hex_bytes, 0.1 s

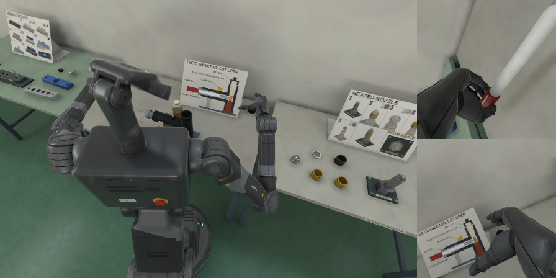R 221 674 761, -54 46 71, 75 -13 65, 96, tips 15 -12 123, 21 106 124, 4 106 125, -13 107 122, -28 104 102. L -612 889 967, -44 90 -1, -34 -18 -92, 23, tips 17 -27 124, 21 -65 126, 4 -65 125, -12 -60 121, -27 -62 110. Base. Camera 996, 2 79 61, 100 -3 0

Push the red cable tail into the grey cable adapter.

7FF7FE7FB8008008000008008008008008008008008008008008008008008008007FD7F77F77F97F5801E91800800800800800800800800800800800800800800800800800800
